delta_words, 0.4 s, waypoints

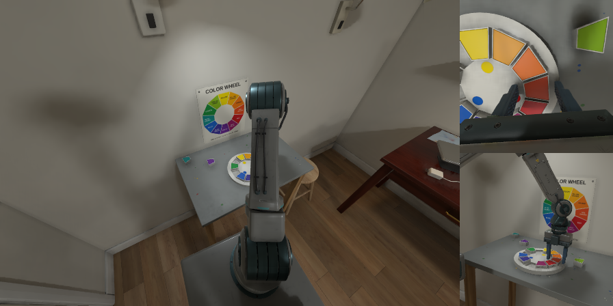R 172 713 620, -1 100 1, 88 0 47, 60. Base. Camera 750, 0 72 69, 100 0 0

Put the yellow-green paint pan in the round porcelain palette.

R right 12 up 27 away 33 tipaway 0 B500500500
